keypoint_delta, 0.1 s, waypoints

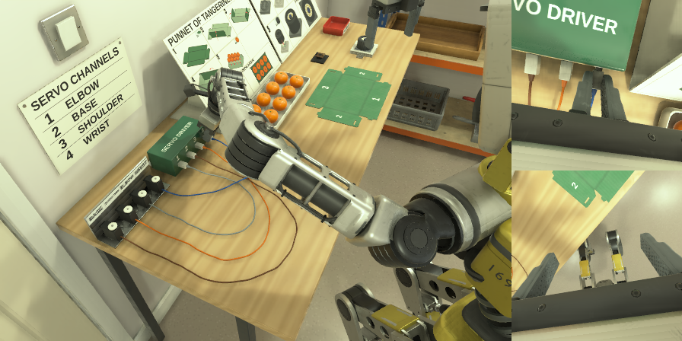R 308 431 853, 0 100 0, 89 0 45, 110. L -153 670 788, -35 92 19, 46 -1 89, 13. Base. Camera 711, -3 72 69, 100 4 0

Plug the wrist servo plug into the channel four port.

R498501501501499499501499499 L493503504488498489500498511 B500500500
